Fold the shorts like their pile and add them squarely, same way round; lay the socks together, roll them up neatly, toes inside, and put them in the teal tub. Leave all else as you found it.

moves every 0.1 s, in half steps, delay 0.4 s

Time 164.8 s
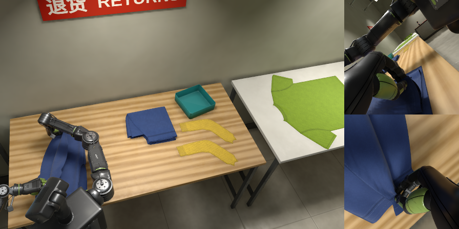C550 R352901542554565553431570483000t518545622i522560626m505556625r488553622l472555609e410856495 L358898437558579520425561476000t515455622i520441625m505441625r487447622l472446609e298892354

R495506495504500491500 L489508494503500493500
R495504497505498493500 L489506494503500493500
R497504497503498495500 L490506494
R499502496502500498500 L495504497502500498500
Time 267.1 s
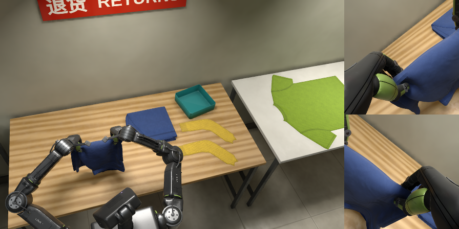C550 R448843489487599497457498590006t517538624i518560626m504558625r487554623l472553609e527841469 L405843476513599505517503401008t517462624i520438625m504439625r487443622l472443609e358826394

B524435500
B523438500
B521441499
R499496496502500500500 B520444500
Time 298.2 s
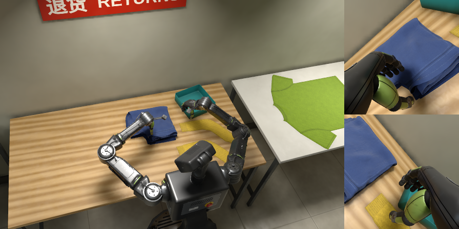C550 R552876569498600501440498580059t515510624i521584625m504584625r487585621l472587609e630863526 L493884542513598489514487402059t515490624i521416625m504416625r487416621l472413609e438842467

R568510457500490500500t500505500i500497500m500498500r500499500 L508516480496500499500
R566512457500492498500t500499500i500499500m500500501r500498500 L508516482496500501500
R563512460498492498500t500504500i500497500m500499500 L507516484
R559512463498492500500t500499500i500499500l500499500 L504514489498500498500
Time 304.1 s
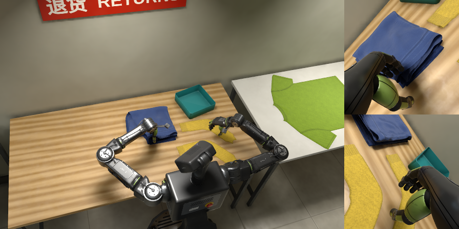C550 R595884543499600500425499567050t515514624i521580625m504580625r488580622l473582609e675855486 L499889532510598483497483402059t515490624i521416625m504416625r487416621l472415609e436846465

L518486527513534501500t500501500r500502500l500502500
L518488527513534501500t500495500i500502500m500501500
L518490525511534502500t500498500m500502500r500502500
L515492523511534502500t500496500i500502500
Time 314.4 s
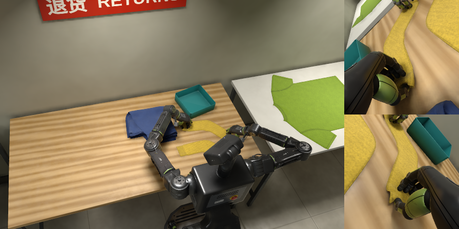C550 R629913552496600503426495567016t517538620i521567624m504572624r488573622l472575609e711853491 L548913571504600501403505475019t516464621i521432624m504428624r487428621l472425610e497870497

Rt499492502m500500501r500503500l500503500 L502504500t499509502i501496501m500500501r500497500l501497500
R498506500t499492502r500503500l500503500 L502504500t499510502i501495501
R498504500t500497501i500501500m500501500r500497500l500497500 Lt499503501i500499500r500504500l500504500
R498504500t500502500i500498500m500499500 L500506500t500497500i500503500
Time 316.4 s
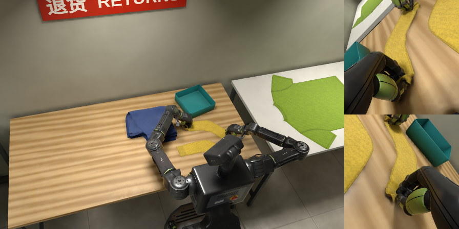C550 R626913554495600504426494567000t516548620i521559624m504557623r488558622l472560610e709857495 L552913572505600502403505474000t517455620i521441624m504443623r488442621l473440610e500870498

R500504500r500499500l501499500 Lr500502500l500502500
Rt503519491i500484494r500499500 Lt502478489
Rt503519490m500495498l500499500 L500504498i498517493
Rr500499500 Lm501504499
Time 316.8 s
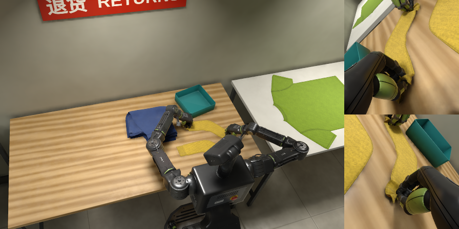C550 R625913554495600504426494567000t515548620i520558625m504557623r488555622l472557610e709858495 L552913572505600502403505474000t517455621i522441625m504444623r488444621l472442610e500870499

Ri499484494m500493498l500499500
R499502496t503515492r500499500 Li499518493
Lr500501500l500501500
Rt504516492i497486494r500499500l500499500 Lt502478488
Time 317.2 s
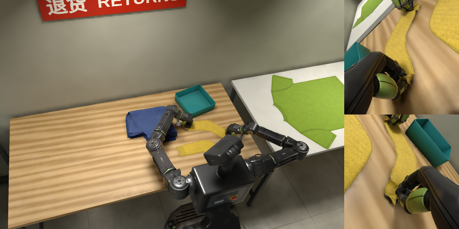C550 R625913554495600504426494567000t515550619i522557625m504557624r488555622l472556610e709858495 L552913572505600502403505474000t517454621i521441625m504445623r488446621l472444610e500870499

Rm501493497r500499500
Rl500499500
Ri499485494r500499500l500499500
Rt504517491m500492497
R500500498i499484493r500499500 L500502498
R500494498l500499500 L499494496
R499486496r500499500 L499486496
R497478495 L499478494
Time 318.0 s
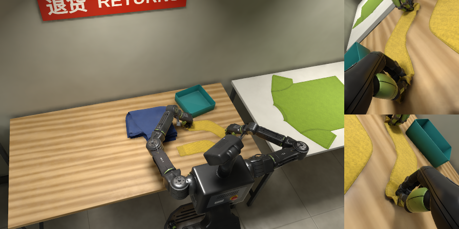C550 R625913554495600504426494567000t515552619i521556625m504557625r488553622l472554610e709858495 L552913572505600502403505474000t517455621i521441625m504445623r488447621l472445610e500870499

R497472495 L498472492
R497470495 L499470494
R497470495 L499468494
R497468495 L501468494
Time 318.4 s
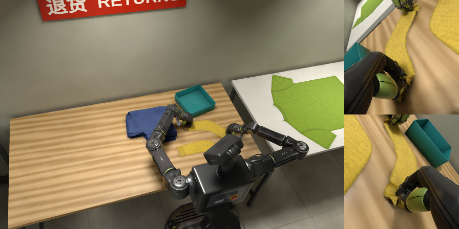C550 R625911554496600503426495567000t514552620i520556625m503556625r488552622l472553610e709857495 L552911572505600501403505475000t517454621i521441625m504445623r488447621l472445610e500869498

R494468493 L501470494
R494470493 L501470494
R497472495 L499470494
R497472497 L499472494
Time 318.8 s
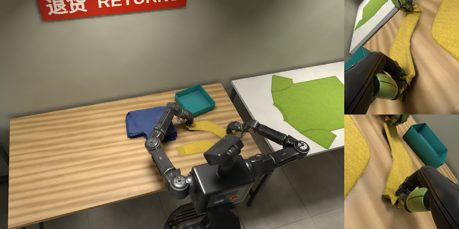C550 R625905553496600503426495567000t514552620i520556625m503556625r488551622l472553610e709856495 L552905571504600502403505474000t517454621i521441625m504445623r488447621l472445610e499867498

R497476495 L499476494
R497480495 L499480494
R497486497 L499486494
hold
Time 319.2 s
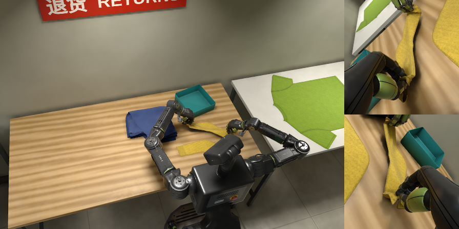C550 R624899553496600504426495567000t514552620i520556625m503556625r488551622l472553610e709856495 L553899570505600502403505474000t517454621i521441625m504445623r488447621l472445610e498864498

hold
R500498498
hold
hold
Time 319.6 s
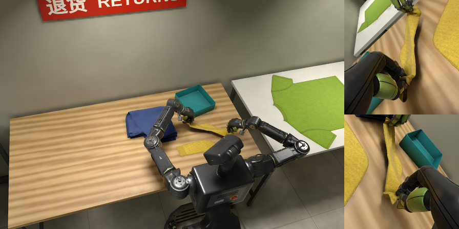C550 R624896552496600504426494567000t514552620i520556625m503556625r488551622l472553610e709856496 L553896569504600501403505474000t517454621i521441625m504445623r488447621l472445610e497862498

B499500500
B491501502
B477503507
B462505511
B452506514
B447507515
B449507515
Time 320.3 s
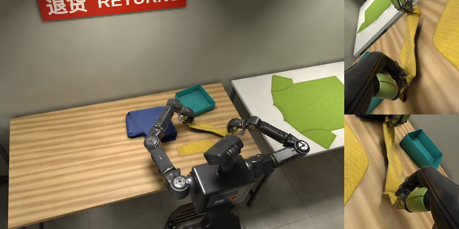C550 R624896552496600503426495567000t514552620i520556625m503556625r488551622l472553610e709856494 L553896569505600501403505474000t517454621i521441625m504445623r488447621l472445610e497862497

B457505512
B471503508
B487502504
hold
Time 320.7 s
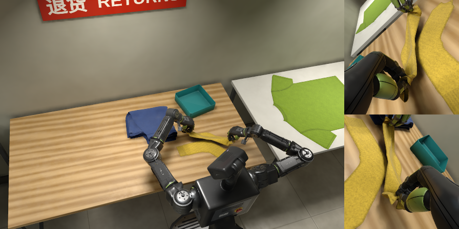C550 R623895532496600504423494564000t514552620i520556625m503556625r488551622l472553610e711855479 L551895546504600502405505470000t517454621i521441625m504445623r488447621l472445610e498862474

hold
hold
hold
hold
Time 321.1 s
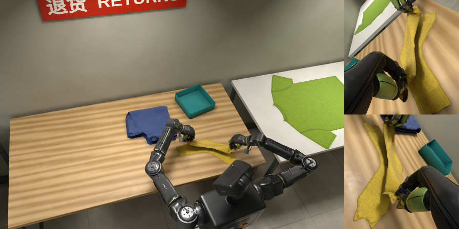C550 R624895519495600504421494561000t514552620i520556625m503556625r488551622l472553610e712856470 L552895531504600502405505468000t517454621i521441625m504445623r488447621l472445610e501862458

hold
hold
hold
hold
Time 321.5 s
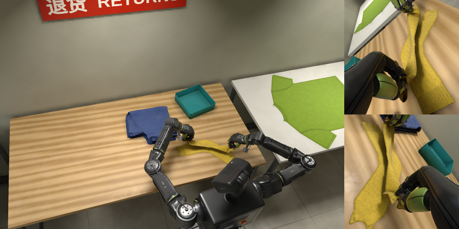C550 R623896521496600503421495562000t514552620i520556625m503556625r488551622l472553610e712856470 L551896533504600502405505468000t517454621i521441625m504445623r488447621l472445610e500862459

hold
hold
R498500492 L498500492
R497504488 L497506488
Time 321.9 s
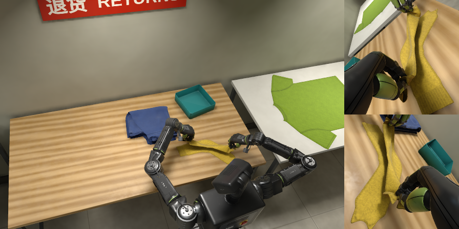C550 R623896521496600503421495562000t514552620i520556625m503556625r488551622l472553610e712856470 L551896533504600502405505468000t517454621i521441625m504445623r488447621l472445610e500862458

R497508484 L497508484
R497510484 L499510484
R499512484 L496512482
R498514482 L496514482
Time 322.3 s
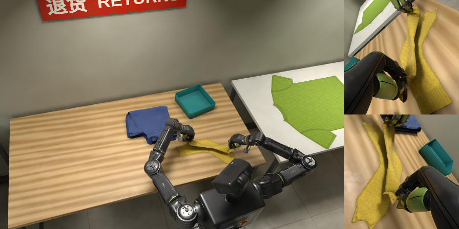C550 R623896520496600503421495562000t514552620i520556625m503556625r488551622l472553610e712855470 L551896532504600502405505468000t517454621i521441625m504445623r488447621l472445610e500863458

R496516482 L498516482
R496518482 L497516484
R497518484 L497516484
R497518486 L499518486
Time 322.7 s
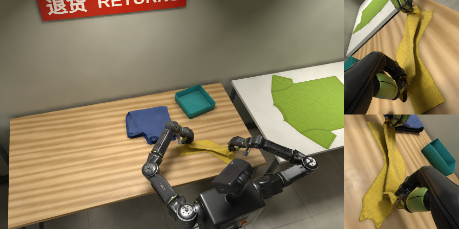C550 R622899517496600503421495562000t514552620i520556625m503556625r488551622l472553610e712855469 L550899529504600502405505468000t517454621i521441625m504445623r488447621l472445610e497865456

R497518486 L497520488
R499518488 L497518488
R500518490 L498518490
R498516492 L498516492
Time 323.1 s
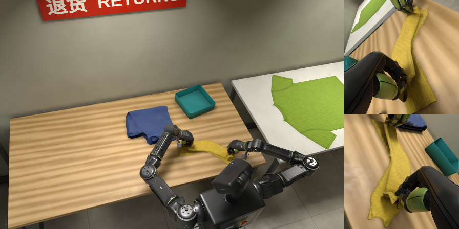C550 R622903514496600503421495562000t514552620i520556625m503556625r488551622l472553610e713854467 L550903526504600502405505468000t517454621i521441625m504445623r488447621l472445610e494868453

R498514492 L498514492
R499510494 L499510494
R499504496 L499504496
hold
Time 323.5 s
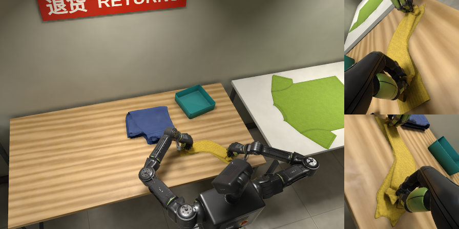C550 R622908512496600503421495562000t514552620i520556625m503556625r488551622l472553610e713854467 L550908524504600502405505468000t517454621i521441625m504445623r488447621l472445610e493871452

hold
R497498495
R496498491
R496498489 L498498498
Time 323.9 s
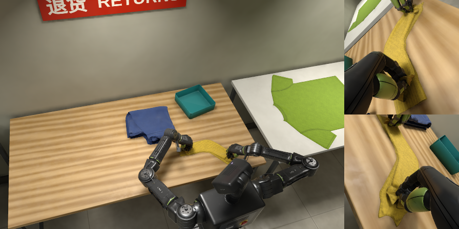C550 R622910511495600503421495562000t514552620i520556625m503556625r488551622l472553610e713854467 L550910523504600502405505468000t517454621i521441625m504445623r488447621l472445610e493872451

R496498491
R496498493
R498498492 Lt502481491i499517494
R500498492t504510495i500488495m501494497r500501500l500501500 L497498497t501487495i499513496m500501500
R500498492t502494502i501497499m501500500r500506500l500505500 Lt500490496i499512496
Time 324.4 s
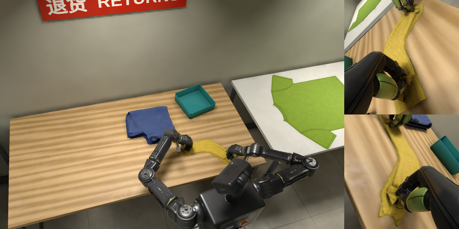C550 R621910510496600503421494562000t514552620i520556625m503556625r488551622l472553610e713854467 L550910523504600502405505468000t517454621i521441625m504445623r488447621l472445610e493872451

R500498492t501484504i501503500m501503500r500508500 L497498497t500495498i499509497m500500501r500499500l500498500
R503498493t501480505i500506501m501506501r500508500l500507500 L497498497t499506501i500502499m500496501r500494500l500494500
R503498493t501483504r500506500l500506500 L495496497t499513502i500498499m500494501r500492500
R505498493t500490501i500506500m500505500r500506500l501507500 L495496497t499514503i500496500m500494501r500492500l500494500
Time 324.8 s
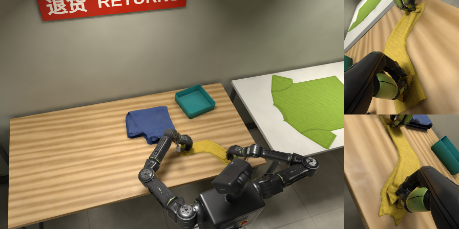C550 R621910509496600503421495562000t514552620i520556625m503556625r488551622l472553610e714854467 L549910523504600502405505468000t517454622i521441626m504445624r488447621l472445610e493872451

R505496493m500503500l500506500 L495498497t499513502i500493501m500495501r500493500l500493500
R505496493t500496500i500504500m500504500r500504500l500505500 L495498495i500494500m500495500r500494500l500493500
R505498495t500497500i500504500m500504500r500504500l500504500 L495498495t500505500i500495500m500495500r500495500l500494500
R505498495t500495500i500505500m500505500r500505500l500505500 L495496497t500503500r500496500l500496500
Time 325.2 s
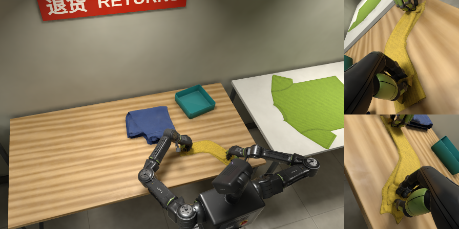C550 R622910508496600503421495562012t515534624i521561626m504561626r488561622l472561610e714853466 L549910523504600502405505468004t516460623i521442625m504441625r488442621l472440610e492872450

R505496495i500504500r500504500 L493496497t500504500i500496500m500496500r500496500l500496500
R505496493t500495500i500505500m500505500r500505500l500505500 L493496495t500505500i500496500m500496500r500496500l500495500
L493498495i500496500m500496500r500496500
R503498495t501495500i500505500m500505500r500505500l500505500 L493498495t500504500i500496500m500496500r500496500l500496500
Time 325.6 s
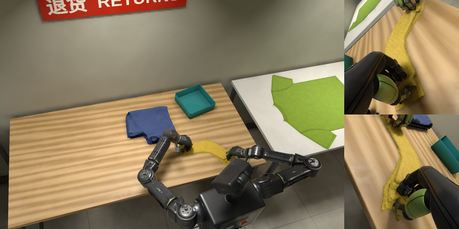C550 R623910507496600503421494562023t515528624i521566625m504566625r488566622l473568610e715851464 L548910523504600502405505468023t515472625i521434625m504434625r488434621l472432610e492873450

R505498497 L493498495t500504500i500496500m500496500r500496500l500496500
R505496497t500495500i500505500m500505500r500505500l500505500 L493496495t500505500i500496500m500496500r500496500l500496500
Rt500496500 L493496495t500505500i500496500m500496500r500496500l500496500
R499496496t500495500i500504500m500505500r500504500l500505500 L493496495t500504500i500496500m500496500r500496500l501496500
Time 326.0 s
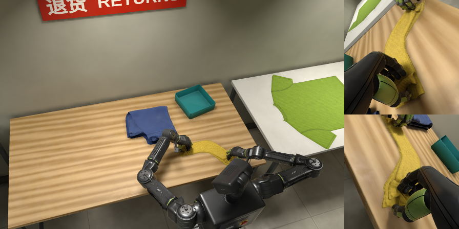C550 R624910506496600503421494562033t514523624i521571625m504571625r487572622l473573610e715849463 L547910522504600502405505468033t515477625i521429625m504429625r487429621l472427610e491872449

R500496498i500503500m500503500r500503500 L493496495t500504500i500496500m500496500r500496500l501496500
R502494498t500496500i500503500m500503500r500503500l500503500 L493496495t500504500i500496500m500496500r500496500l500496500
R500492498 L493492495
R500488498t500497500i500503500m500502500r500503500l500502499 L493486495t500503500i500497500m500497500r500498500l500498500
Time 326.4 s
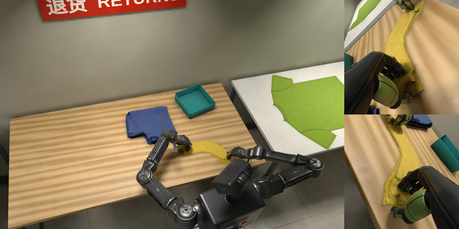C550 R625910506496600503421495562044t515518624i521577625m504577625r487577622l473579610e716848461 L545910522504600502405505468043t515482625i521425625m504424625r487424621l472422610e490872449

R500484498i500502500r500502500 L493480497
R499480496t500498500i500502500m500502500r500502500l500503500 L493474495t501502500i500498500m500498500r500498500l500498500e494484499
R499476496l500502500 L491470496e491478498
R500474498t500498500i500502500m500503500r500502500l500502500 L491468496t500502500i500498500m500498500r500497500l500498500
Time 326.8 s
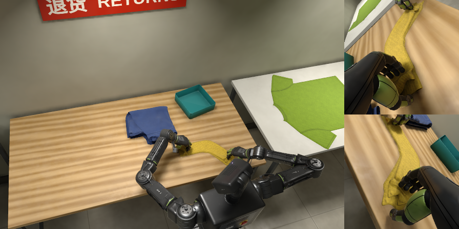C550 R625909505496600503421495562052t515513624i521580625m504580625r487581622l472583610e716847461 L544909521504600502405505468052t515487625i521420625m504420625r487419621l472417610e489872448

R498474498i500502500m500502500 L493468495
R498476498 L493470495
R499484496 L495480497
hold
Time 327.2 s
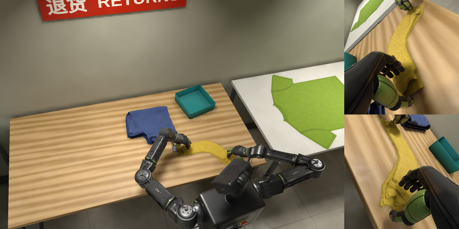C550 R625905505496600503421495562056t515511624i521582625m504582625r487583622l472586609e716846460 L542904521504600502405505468057t515489625i521418625m504417625r487417621l472414610e488869448

hold
L500498498
L502498498
L506500499499500504500
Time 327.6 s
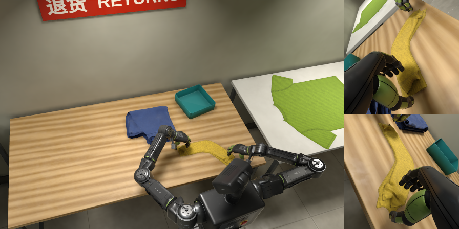C550 R625901505496600503421495562059t515510624i521584625m504584625r487584622l472587609e716845459 L541898520504600502405505468059t515490625i521416625m504416625r487415621l472413610e487866448

L512502499498500509500
L516502501498500509500
L516504501496500511500
L516506501496500511500
L514506499497498513500
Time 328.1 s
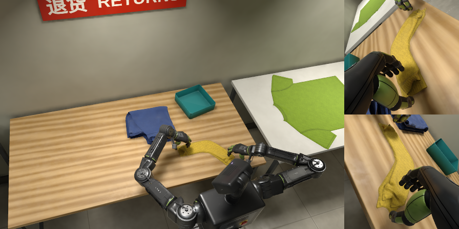C550 R625901505496600503421495562059t515510624i521584625m504584625r487584622l472587609e716845459 L542898521503600501405503468059t515490625i521416625m504416625r487415621l472413610e488866448

L514508499497500513500
L514508499497500513500
L512510499495500513500
L510510500495500513500
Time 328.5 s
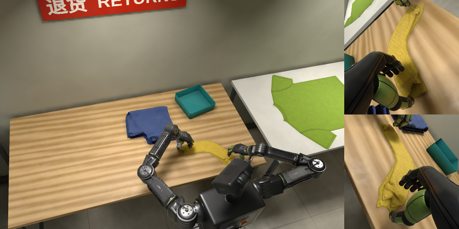C550 R625901505496600503421495562059t515510624i521584625m504584625r487584622l472587609e716845459 L546900521494600498406494468060t515490625i521416625m504416625r487415621l472413610e491864452

L503512497496500511500
L499514496498500509500
L497518497
L495518497
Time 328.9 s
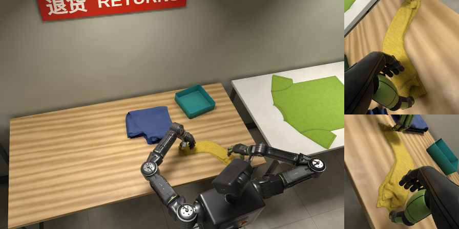C550 R625901505496600503421495562059t515510624i521584625m504584625r487584622l472587609e716845459 L548902521484599494407483468060t515490625i521416625m504416625r487415621l472413610e495862455

L491514496
L489510494
L484504493
L480500492
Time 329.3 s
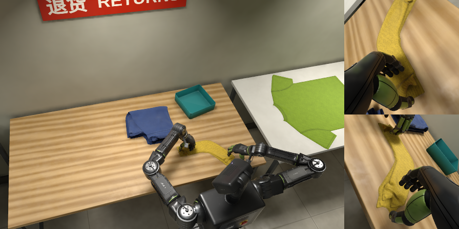C550 R625901505496600503421495562059t515510624i521584625m504584625r487584622l472587609e716845459 L548906521478597493408477469060t515490625i521416625m504416625r487415621l472413610e497862457

L475498489
L471498488
L471498490
L473498489
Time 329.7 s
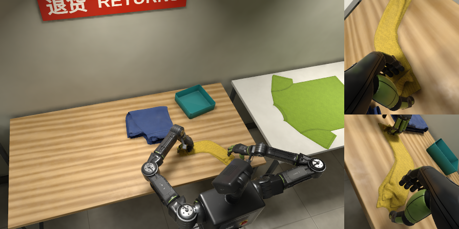C550 R625901505496600503421495562059t515510624i521584625m504584625r487584622l472587609e716845459 L545908520479597493408477469060t515490625i521416625m504416625r487415621l472413610e496864455

L471498490e483494487
L471498490
L471498490
L473498487
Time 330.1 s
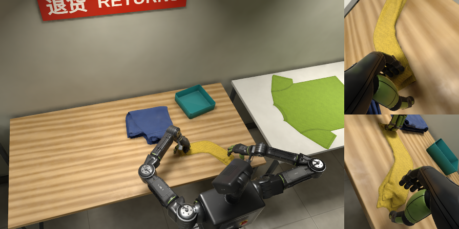C550 R625901505496600503421495562059t515510624i521584625m504584625r487584622l472587609e716845459 L540909519479597493408478469060t515490625i521416625m504416625r487415621l472413610e492864453

L473498487
L475496487502500498500
L474490485501502496500
L476484485501504494500
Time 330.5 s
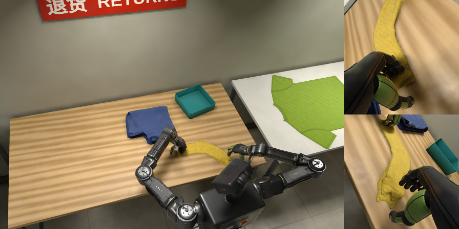C550 R625901505496600503421495562059t515510624i521584625m504584625r487584622l472587609e716845459 L533909516479597493408478469060t515490625i521416625m504416625r487415621l472413610e488864449

L476480483501504496500
L478478482501502496500
L477476480503502495500
L477476480503504495500
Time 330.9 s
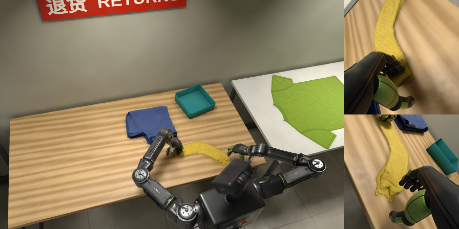C550 R625901505496600503421495562059t515510624i521584625m504584625r487584622l472587609e716845459 L528907514481598494407480469060t515490625i521416625m504416625r487415621l472413610e485864446

L477482478501504496500
L477484480501502494500
L475488479501502494500
L473492479501504494500
